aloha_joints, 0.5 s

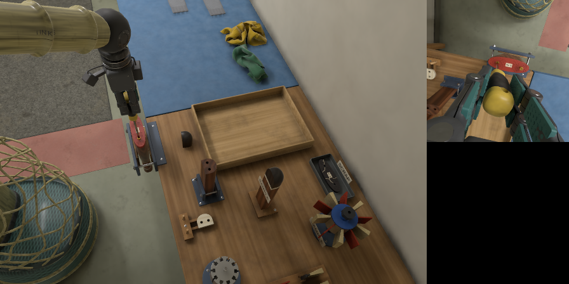R joints 146 12 41 109 -37 -56 44, 641 20 307, 1 0 -100, -20 98 0, 30. Torso joints 642. Base. Camera 821 -524 983, 5 53 -85, 100 -2 5
[2.544, 0.208, 0.723, 1.899, -0.651, -0.983, 0.760, 0.27, 0.642, 0.000, 0.000, 0.000]

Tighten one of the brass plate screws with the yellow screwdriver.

[2.685, -0.014, 0.495, 1.898, -0.279, -0.862, 1.648, 0.00, 0.641, 0.000, 0.000, 0.000]
